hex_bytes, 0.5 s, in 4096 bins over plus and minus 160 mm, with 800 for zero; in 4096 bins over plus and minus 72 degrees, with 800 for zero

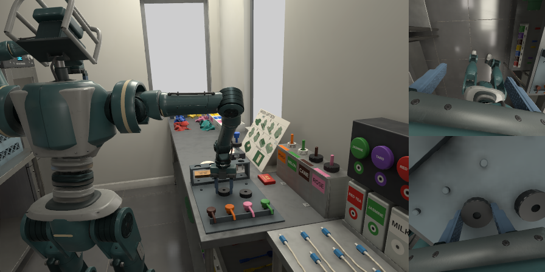R 60 572 1072, 0 100 0, 99 -1 -17, 52. L -582 108 1181, 0 100 0, 100 0 -8, 110. Base. Camera 595, -1 28 96, 100 5 0

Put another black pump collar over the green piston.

7A99B05A47FD802708906800800800800800800000800800800
